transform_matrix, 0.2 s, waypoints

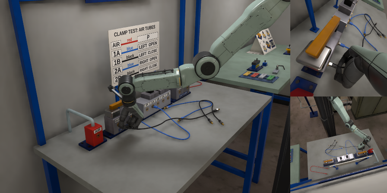R 717 -22 47, 38 18 -91, -58 -71 -39, 0, tips 23 47 128, 25 66 130, 8 54 75, -13 52 68. Base. Camera 507 1104 689, 9 -92 -38, -100 -8 -2
matrix: 0.716 -0.584 0.383 0.717 -0.678 -0.712 0.183 -0.022 0.166 -0.391 -0.906 0.047; gripper: 0.000; thumb: 0.023 0.047 0.128; index: 0.025 0.066 0.130; middle: 0.008 0.054 0.075; ring: -0.013 0.052 0.068
base: 0.000 0.000 0.000

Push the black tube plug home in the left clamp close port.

matrix: 0.716 -0.584 0.383 0.716 -0.678 -0.712 0.183 -0.022 0.166 -0.390 -0.906 0.047; thumb: 0.025 0.060 0.120; index: 0.028 0.053 0.121; middle: 0.008 0.053 0.079; ring: -0.013 0.051 0.070
